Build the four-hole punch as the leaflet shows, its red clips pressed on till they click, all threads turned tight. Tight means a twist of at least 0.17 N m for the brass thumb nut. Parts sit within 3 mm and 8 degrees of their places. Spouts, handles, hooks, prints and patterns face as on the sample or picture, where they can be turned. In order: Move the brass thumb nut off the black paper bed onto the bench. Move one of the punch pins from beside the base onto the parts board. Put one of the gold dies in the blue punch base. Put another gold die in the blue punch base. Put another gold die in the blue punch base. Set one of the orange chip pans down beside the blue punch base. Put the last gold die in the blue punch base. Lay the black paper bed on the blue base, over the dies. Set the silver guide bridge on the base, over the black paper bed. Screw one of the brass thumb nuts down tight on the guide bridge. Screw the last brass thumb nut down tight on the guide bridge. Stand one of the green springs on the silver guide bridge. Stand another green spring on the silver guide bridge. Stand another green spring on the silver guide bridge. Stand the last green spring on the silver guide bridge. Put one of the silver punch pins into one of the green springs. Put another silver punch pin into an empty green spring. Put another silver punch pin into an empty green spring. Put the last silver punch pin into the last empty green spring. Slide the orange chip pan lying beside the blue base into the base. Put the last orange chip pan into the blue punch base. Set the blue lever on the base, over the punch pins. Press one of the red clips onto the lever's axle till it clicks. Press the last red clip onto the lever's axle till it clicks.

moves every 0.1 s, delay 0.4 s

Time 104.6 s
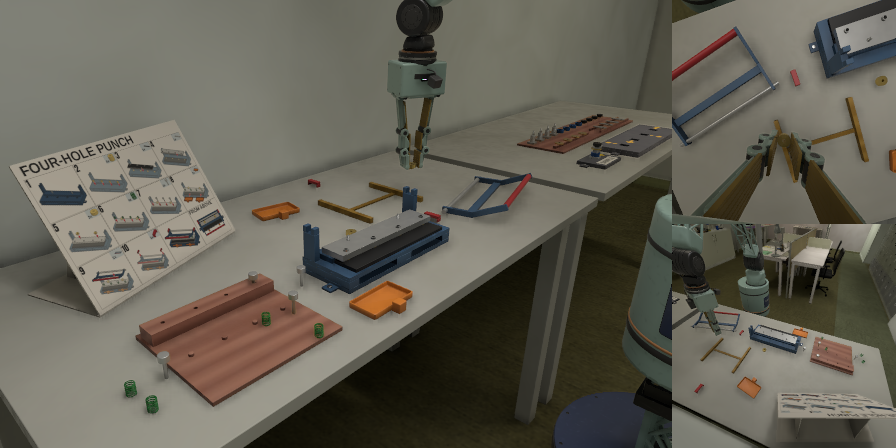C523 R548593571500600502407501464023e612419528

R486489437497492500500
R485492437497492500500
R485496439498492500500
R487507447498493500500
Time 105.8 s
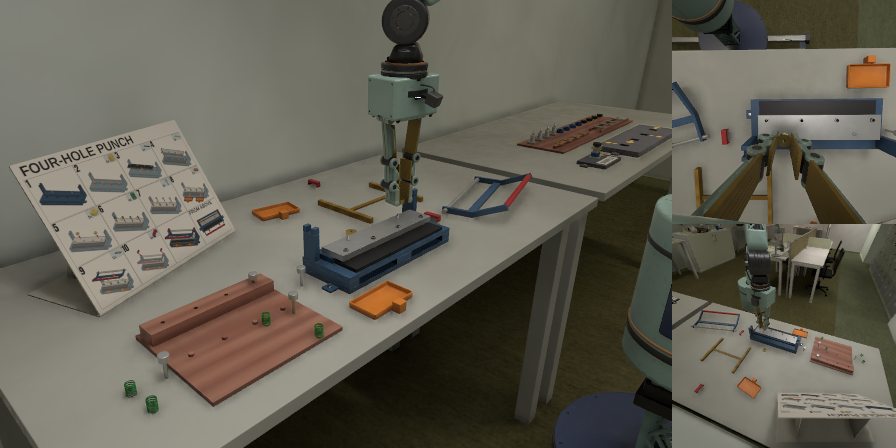C523 R534596513500600500420500440023e602417497

hold
hold
hold
hold
R500501500500508500500
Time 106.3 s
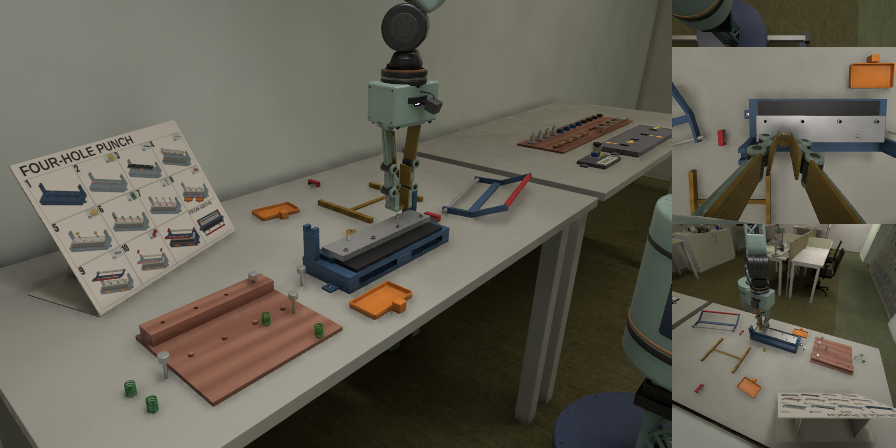C523 R534598513500600500420500439023e601417497

R500503500500516500500
R500504500500519500500
R500504500500519500500
R500504500500519500500
R500504500500518500500
R500504500500518500500
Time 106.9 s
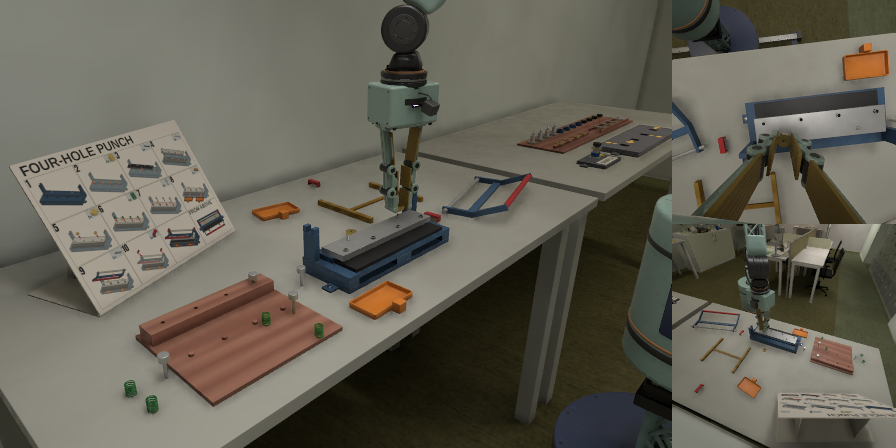C523 R534599513500600500411500455023e600418498

R500504500500518501500
R500504500500519501500
R501503500500517500500
R500502500500511500500
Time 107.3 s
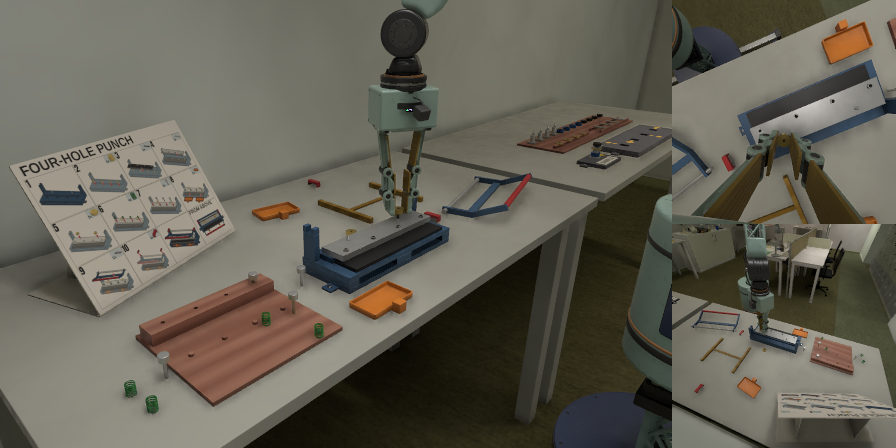C523 R534601513500600500402500481023e599419498

R500501500
hold
hold
R500501500500517500500
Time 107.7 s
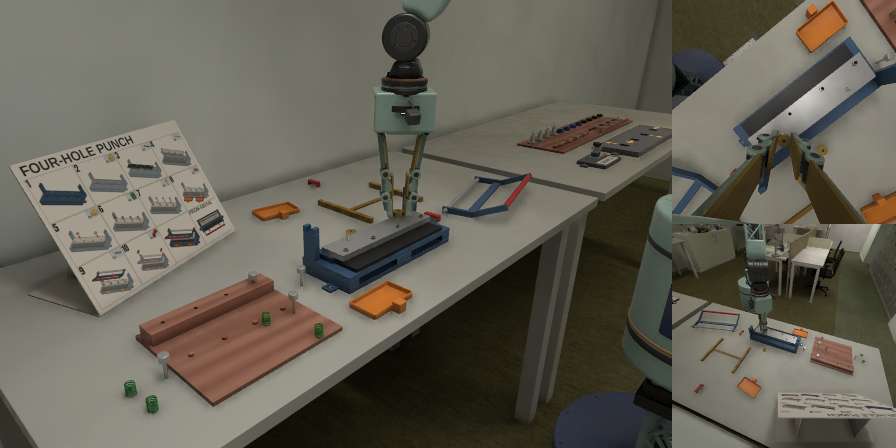C523 R534602513500600500400500505023e598419498

R500501500500534500500
R500501500500535500510
R500501500500520499503
R498501496
